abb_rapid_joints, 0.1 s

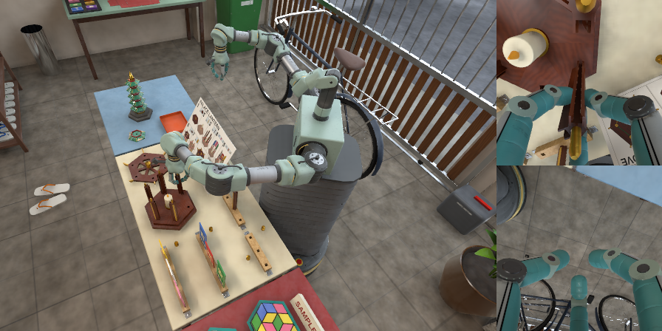R joints 119 53 -110 73 -117 122 -139, 531 -431 305, 0 0 -100, 44 -90 0, 24, tips 0 -20 147, 17 10 147, -17 10 147. L joints 99 30 -104 75 -111 99 -40, 595 204 159, 0 0 -100, 59 -80 0, 8, tips 0 11 145, 12 -6 146, -9 -6 146. Torso joints 320. Base. Camera 242 993 1241, 4 -65 -76, -99 -14 7
T_ROB_R: MoveAbsJ [119.3,52.7,-109.8,73.4,-117.1,122.5,-139.4], vmax, fine, tool0;
T_ROB_R: g_MoveTo 23.8;
T_ROB_R: Set_thumb [0.0,-20.3,146.8];
T_ROB_R: Set_index [17.2,9.7,146.6];
T_ROB_R: Set_middle [-17.2,9.7,146.7];
T_ROB_L: MoveAbsJ [98.8,30.0,-103.8,75.1,-111.0,99.4,-40.4], vmax, fine, tool0;
T_ROB_L: g_MoveTo 7.8;
T_ROB_L: Set_thumb [0.0,11.1,145.1];
T_ROB_L: Set_index [11.7,-6.3,146.4];
T_ROB_L: Set_middle [-9.4,-6.2,145.6];
Set_torso [320.2];
Set_base [0.0,0.0,0.0];

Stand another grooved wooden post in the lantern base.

T_ROB_R: g_MoveTo 24.3;
T_ROB_R: Set_thumb [0.0,-20.5,146.9];
T_ROB_R: Set_index [17.4,9.7,146.8];
T_ROB_R: Set_middle [-17.3,10.1,146.9];
T_ROB_L: MoveAbsJ [98.1,30.0,-103.8,75.2,-111.2,98.8,-40.0], vmax, fine, tool0;
T_ROB_L: g_MoveTo 20.9;
T_ROB_L: Set_thumb [0.0,-10.4,130.9];
T_ROB_L: Set_index [-20.2,12.7,119.4];
T_ROB_L: Set_middle [20.7,6.7,123.5];
